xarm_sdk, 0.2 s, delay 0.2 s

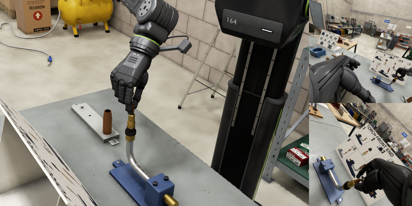R 645 -21 193, 0 0 -100, 99 11 0, 4, tips 10 27 105, 17 51 105, 5 38 56, -9 34 50, -18 33 45. L 399 314 401, 32 -71 -63, -89 -45 6, 81, tips 13 10 103, 18 -89 104, 3 -89 105, -11 -90 102, -24 -88 86. Base. Camera 1141 381 570, -71 -50 -49, -61 79 9
right.set_servo_cartesian([645.5, -21.5, 193.4, -179.8, 0.1, 96.5])
right.set_gripper_position(47)
right.move_thumb(10.2, 27.4, 104.7)
right.move_index(17.3, 51.1, 105.1)
right.move_middle(5.2, 37.7, 55.6)
right.move_ring(-8.7, 34.5, 49.9)
right.move_little(-18.4, 33.4, 45.0)
left.set_servo_cartesian([399.4, 313.5, 401.0, 174.7, -50.6, -59.1])
left.set_gripper_position(850)
left.move_thumb(12.6, 10.3, 103.3)
left.move_index(17.8, -89.0, 104.3)
left.move_middle(3.3, -89.5, 105.3)
left.move_ring(-10.6, -90.1, 102.1)
left.move_little(-23.7, -87.9, 85.8)
base.move(0.0, 0.0, 0.0)

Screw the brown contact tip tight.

right.set_servo_cartesian([645.4, -21.9, 193.4, -179.8, 0.1, 96.5])
right.set_gripper_position(0)
right.move_thumb(10.5, 39.7, 103.9)
right.move_index(19.5, 39.3, 102.7)
right.move_middle(5.2, 37.7, 58.0)
right.move_ring(-8.7, 34.3, 51.2)
right.move_little(-17.4, 33.1, 46.2)
left.set_servo_cartesian([399.4, 313.2, 401.0, 174.8, -50.6, -59.1])
